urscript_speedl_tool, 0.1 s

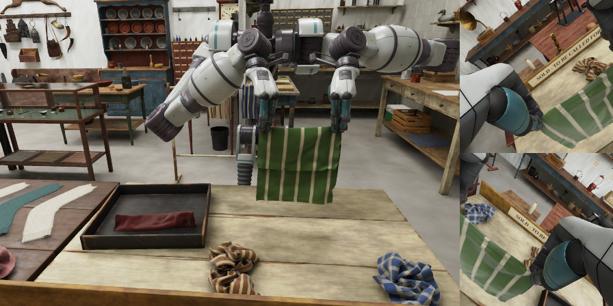R 105 257 892, 0 100 0, 7 1 -100, 0, tips 17 47 154, 26 64 155, 5 63 155. L 310 257 873, 1 100 -1, 21 1 98, 0, tips 18 -49 154, 26 -64 155, 6 -63 155. Base. Camera 1402, -1 36 93, 100 2 0

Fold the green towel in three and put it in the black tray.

speedl(in_tool([-0.054, -0.008, 0.000, 0.00, 0.00, 0.00]), a=5) # right
rq_move(255) # right
set_thumb([0.000, 0.000, 0.000]) # right
set_index([0.000, 0.000, 0.000]) # right
set_middle([0.000, 0.000, 0.000]) # right
speedl(in_tool([0.063, -0.005, -0.001, 0.00, 0.00, 0.00]), a=5) # left
rq_move(255) # left
set_thumb([0.000, 0.000, 0.000]) # left
set_index([0.000, 0.000, 0.000]) # left
set_middle([0.000, 0.000, 0.000]) # left
set_base([0.000, 0.000, 0.00])
